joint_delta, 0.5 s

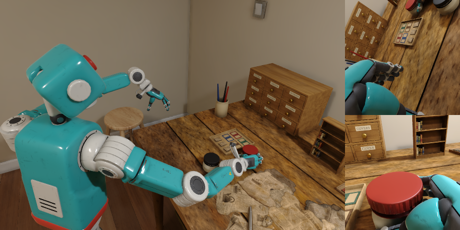R joints 25 53 -6 55 16 -10 104, 432 -480 780, 86 13 -49, 21 -97 12, 59, tips 11 -3 82, 14 66 83, 3 66 83, -8 66 80, -17 62 71. L joints 102 -5 -81 43 99 -65 -21, 443 -104 912, 0 1 -100, -38 92 1, 63, tips 10 8 81, 14 -69 82, 3 -70 83, -8 -70 81, -19 -69 68. Torso joints 252. Camera -308 -426 1403, 80 28 -54, 33 -95 -1

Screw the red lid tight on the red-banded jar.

R447515537548501485512504t499495500i500505499m499504500r500504500l499507497 L500501500502500500501500t500500500i500501500m500500500r500500500l500500500
